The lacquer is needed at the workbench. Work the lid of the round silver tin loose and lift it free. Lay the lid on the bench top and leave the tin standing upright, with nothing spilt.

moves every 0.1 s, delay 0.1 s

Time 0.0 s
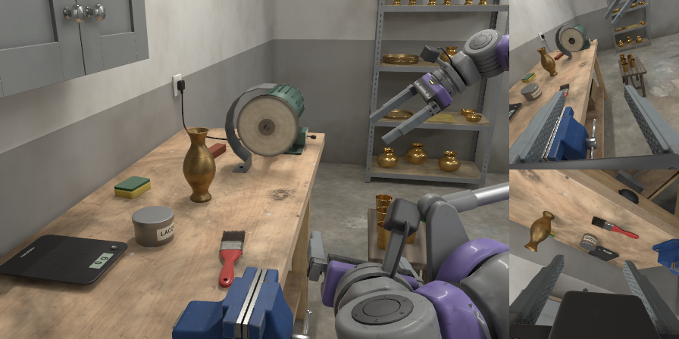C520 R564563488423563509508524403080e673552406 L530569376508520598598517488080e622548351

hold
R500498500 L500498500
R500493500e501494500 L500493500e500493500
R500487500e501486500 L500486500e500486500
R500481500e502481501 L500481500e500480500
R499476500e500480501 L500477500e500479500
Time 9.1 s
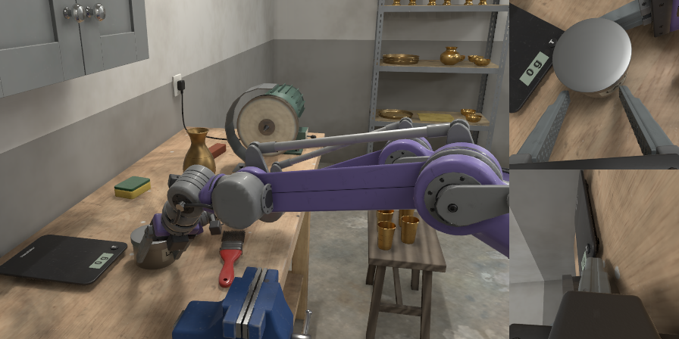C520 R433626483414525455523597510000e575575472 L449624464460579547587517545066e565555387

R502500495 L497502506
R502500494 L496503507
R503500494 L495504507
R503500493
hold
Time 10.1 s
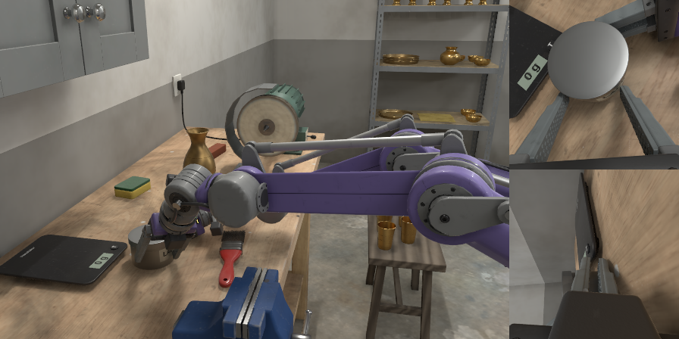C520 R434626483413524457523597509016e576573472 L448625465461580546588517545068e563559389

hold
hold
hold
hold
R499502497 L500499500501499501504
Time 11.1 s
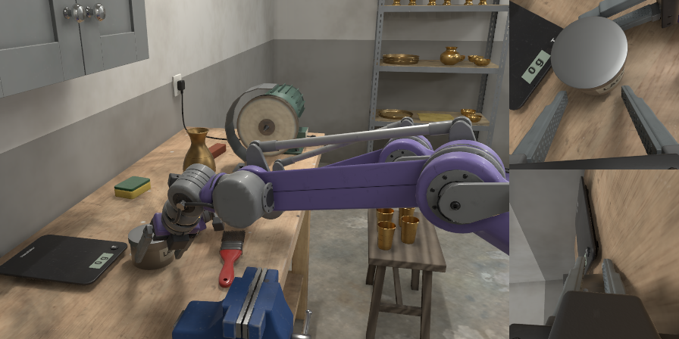C520 R436625488414525455523597510023e576575474 L450623462460579546587517546072e565554387

R531488511501500499500 L508486480
R535487502 L508482477
R534486490501499499500 L508479475
R530487481 L508478474
R519491476 L507478476
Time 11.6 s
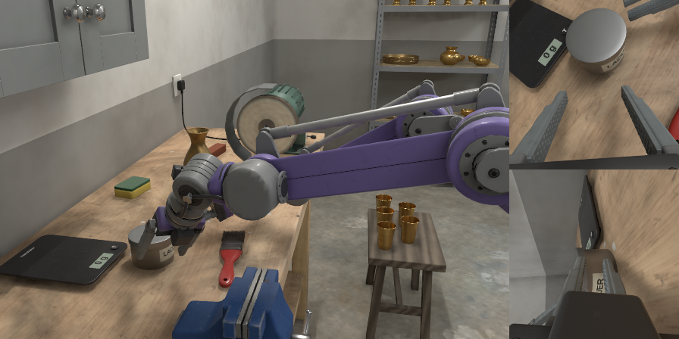C520 R453619489415527455524596511023e583556475 L454614451459579546587518546072e570542381

R507495475501500499500 L506478478
R496498481 L504482481
R490499488 L503485485
R489500494 L502489490
R491500496 L501493494
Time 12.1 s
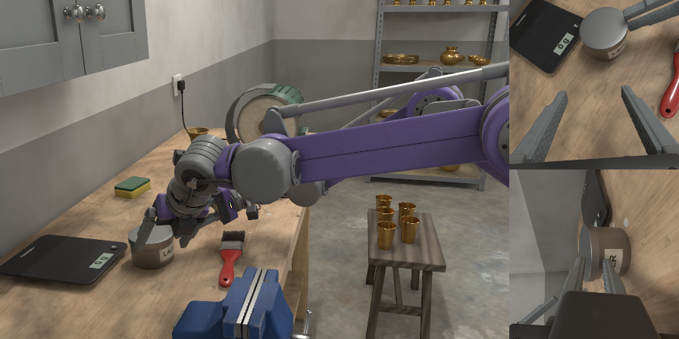C520 R453616479415528455525596512023e586548469 L457604440460579546587517546072e576533375

R495500497 L500497497
hold
L500500500
hold
R500501500500500500484
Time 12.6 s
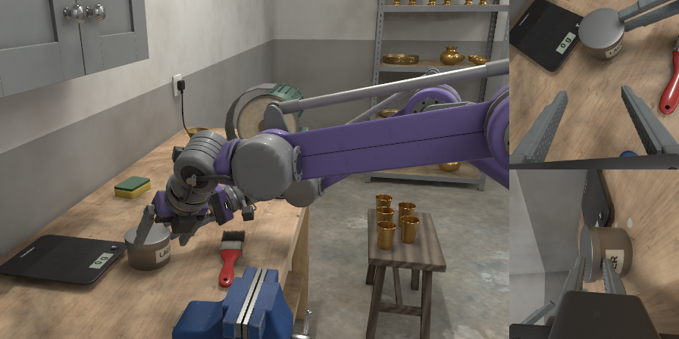C520 R452616478415528455525596512023e585549469 L457603439460579546587517546072e577532374

hold
R500500500
hold
hold
hold
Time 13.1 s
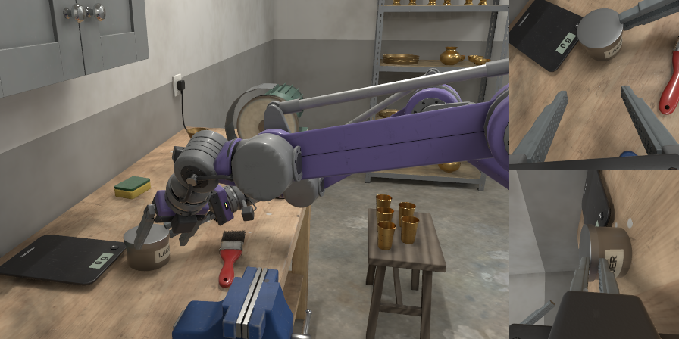C520 R452616478415528455525596512012e585549469 L457603439460579546587517546072e577532374

R500500500500500500495
R500497500
R500492500
R500486500
R500481500
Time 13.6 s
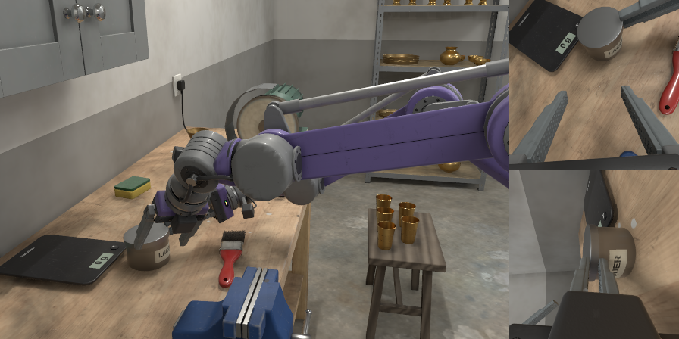C520 R452614478415527455524596512011e585548469 L457603439460579546587517546072e577532374

R501478501
R502477502
R502485501
hold
hold
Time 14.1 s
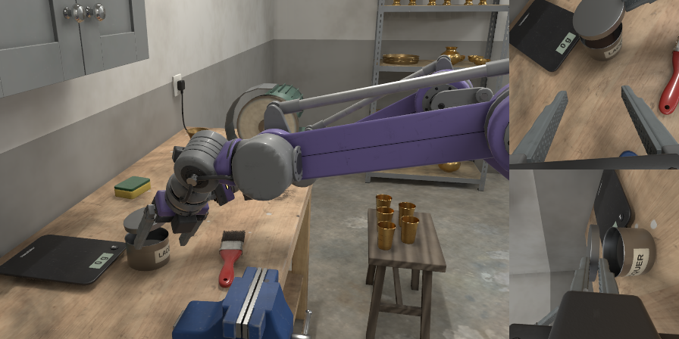C520 R452604479415528455525596512011e588543467 L457603439460579546587517546072e577532374

L500500500
R500500501
R504499507
R508497515
R512497524
R515498530500500501500
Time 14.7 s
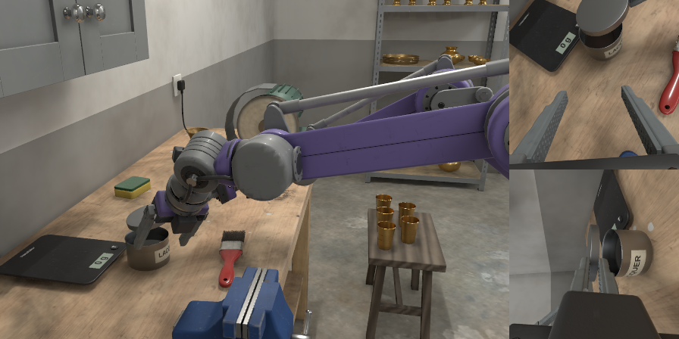C520 R454604482415528455525596512011e589542469 L457603439460579546587517546072e577532374

R517501536
R519506539499500501500
R519515538
R517522534
R512528525500500501500
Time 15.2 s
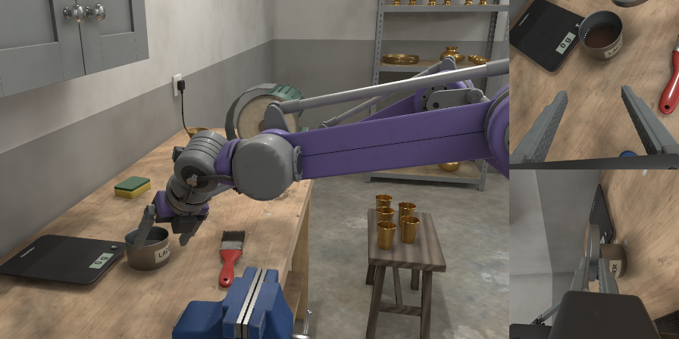C520 R463607500415526455523597512011e592545477 L457603439460579546587517546072e577532374

R508530516
R504527508
R502522503500500500500
R501518501
R500514500
